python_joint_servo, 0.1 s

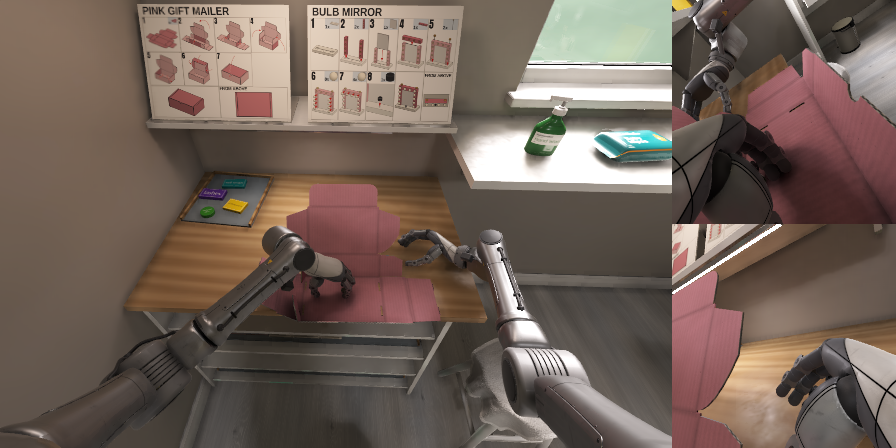R joints 30 15 8 56 82 -61 -23, 720 -190 797, -2 84 -54, 97 15 21, 55, tips 13 15 134, 25 87 135, 6 87 135, -11 87 131. L joints 28 18 -36 92 53 -72 -38, 577 34 778, 0 0 -100, -16 99 0, 60, tips 12 -12 134, 25 -88 135, 7 -88 135, -11 -89 132. Torso joints 790. Base. Head 2 45. Camera 134 3 1492, 71 3 -70, 4 -100 0
right.servo_j([0.529, 0.265, 0.137, 0.980, 1.432, -1.058, -0.405])
right.gripper.move(0.055)
right.move_thumb(0.013, 0.015, 0.134)
right.move_index(0.025, 0.087, 0.135)
right.move_middle(0.006, 0.087, 0.135)
right.move_ring(-0.011, 0.087, 0.131)
left.servo_j([0.482, 0.309, -0.625, 1.607, 0.931, -1.260, -0.664])
left.gripper.move(0.060)
left.move_thumb(0.012, -0.012, 0.134)
left.move_index(0.025, -0.088, 0.135)
left.move_middle(0.007, -0.088, 0.135)
left.move_ring(-0.011, -0.089, 0.132)
torso.move(0.790)
base.move(0.000, 0.000, 0.000)
head.move(0.040, 0.780)

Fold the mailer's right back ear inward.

right.servo_j([0.536, 0.266, 0.137, 0.967, 1.434, -1.058, -0.412])
right.gripper.move(0.056)
right.move_thumb(0.013, 0.016, 0.134)
right.move_ring(-0.011, 0.088, 0.131)
left.servo_j([0.480, 0.306, -0.631, 1.586, 0.928, -1.250, -0.674])
left.gripper.move(0.059)
left.move_thumb(0.012, -0.015, 0.134)
left.move_index(0.025, -0.090, 0.135)
left.move_middle(0.006, -0.090, 0.136)
